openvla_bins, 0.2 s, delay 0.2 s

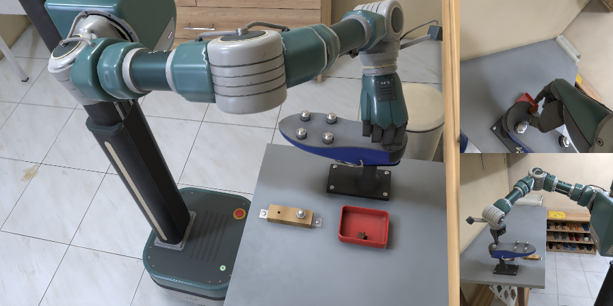R 305 -28 844, 17 60 78, 1 79 -61, 16, tips 15 25 124, 15 68 125, 6 43 72, -10 40 64, -22 40 57. Base. Camera 896, -16 -60 -78

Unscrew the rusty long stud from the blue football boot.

128 128 128 141 179 193 41 128 128 128 128 128 128 128 128 128 128 128 129 128 128 128 128 128 128
